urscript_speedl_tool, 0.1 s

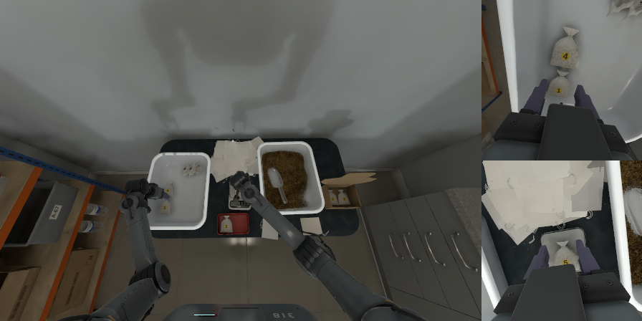R -3 859 264, 1 95 31, 100 0 -1, 56. L -431 869 173, 1 100 0, 100 -1 1, 56. Base. Head 0 66. Camera 962, 0 91 41, 100 0 0

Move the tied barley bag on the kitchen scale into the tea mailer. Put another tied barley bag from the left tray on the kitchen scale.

speedl(in_tool([0.000, 0.000, 0.000, 0.00, 0.00, 0.00]), a=5) # right
rq_move(104) # right
speedl(in_tool([0.000, 0.000, 0.000, 0.00, 0.00, 0.00]), a=5) # left
rq_move(104) # left
set_base([0.000, 0.000, 0.00])
set_head([0.00, 0.00])
